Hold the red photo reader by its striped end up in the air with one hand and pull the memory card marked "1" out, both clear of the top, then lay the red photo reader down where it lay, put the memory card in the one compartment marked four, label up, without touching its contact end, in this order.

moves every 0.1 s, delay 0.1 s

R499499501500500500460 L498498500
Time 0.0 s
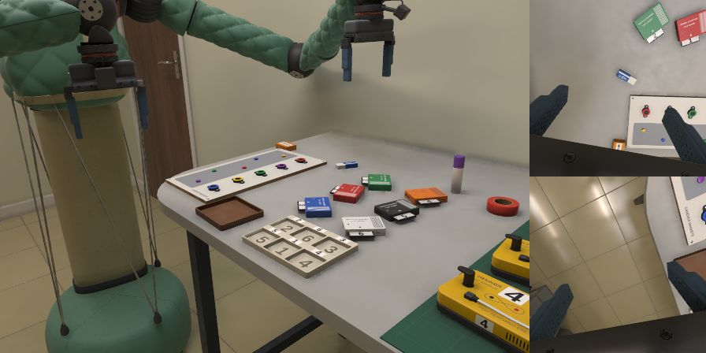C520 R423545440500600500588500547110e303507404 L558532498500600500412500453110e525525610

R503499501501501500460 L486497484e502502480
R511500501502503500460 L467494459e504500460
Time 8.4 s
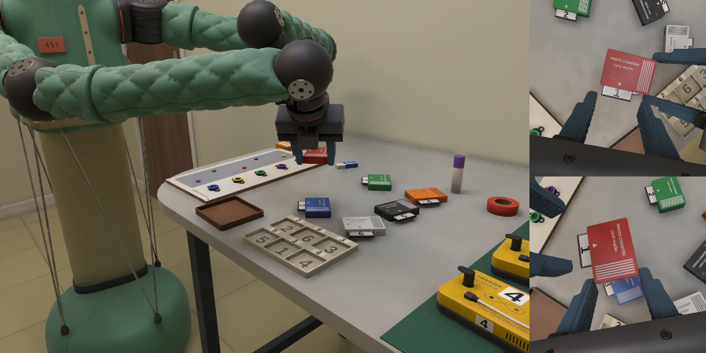C520 R520562434514582555597500475049e390521442 L513552447530595493476500403048e534516570

R497496502
L498498500
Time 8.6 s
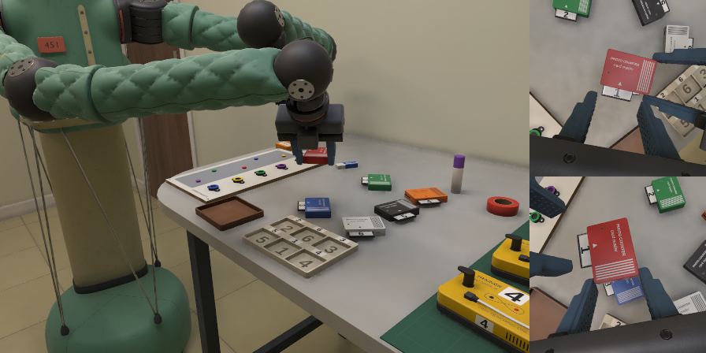C520 R520562434514582555597500475049e390521442 L513552447530595493476500403048e534516570

L498498500
R498497501
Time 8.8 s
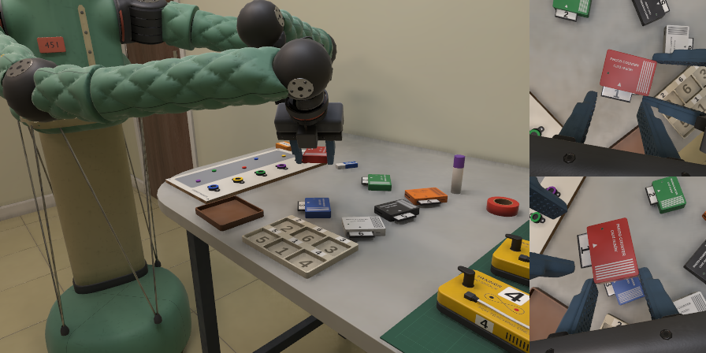C520 R520562434514582555597500475049e389521442 L513552447530595493476500403048e534516570

hold
L499499501
L499502501
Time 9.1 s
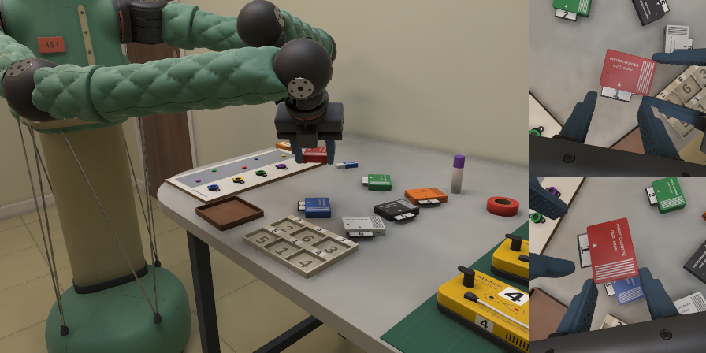C520 R520561434514582555597500475049e390521442 L513552447530595493476500403048e534516570

L499507501
R498498501 L500512500499501500500e499504500
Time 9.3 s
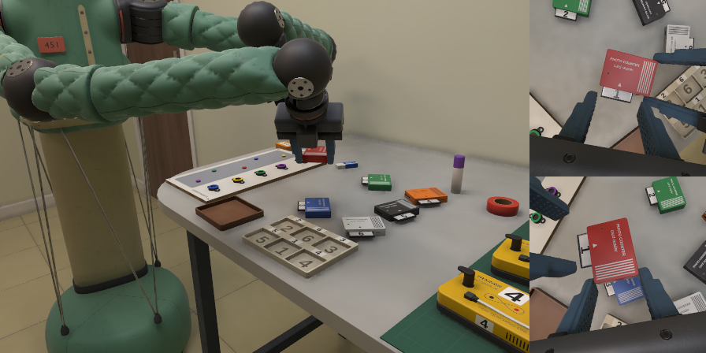C520 R520561434514582555597500475049e390521442 L513553447530595493476500403048e534516570

L500515500
L500514501
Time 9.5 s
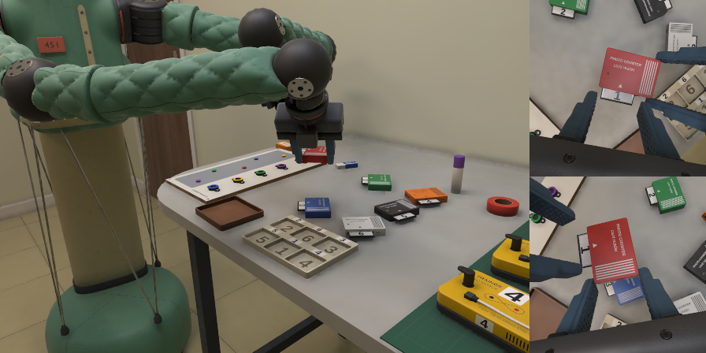C520 R520561434514582555597500475049e390521442 L513556447530595492475499403048e534517571

L499513501
L500509500
